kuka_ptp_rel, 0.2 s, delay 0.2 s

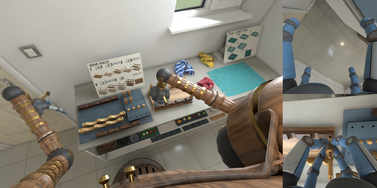R joints 75 49 -105 117 48 -97 2, 522 -284 128, 0 0 -100, 74 67 0, 14, tips 0 -17 178, 18 0 178, 1 17 178, -16 0 178. L joints 17 22 8 91 -3 -113 64, 638 480 125, 0 0 -100, 0 -100 0, 195, tips 0 110 179, 110 0 179, 0 -110 179, -110 0 179. Torso joints 550. Base. Head -18 56. Camera 104 -22 942, 53 -17 -83, -30 -95 0

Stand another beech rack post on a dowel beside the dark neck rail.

R: PTP_REL {A1 0.26, A2 -0.23, A3 -0.58, A4 -0.32, A5 -0.45, A6 0.49, A7 -0.16}
R: GRIP(0.1)
R: SET_index({index_x 0.7, index_y 1.0, index_z 0.8})
R: SET_ring({ring_x -0.8, ring_y -1.0, ring_z 0.7})
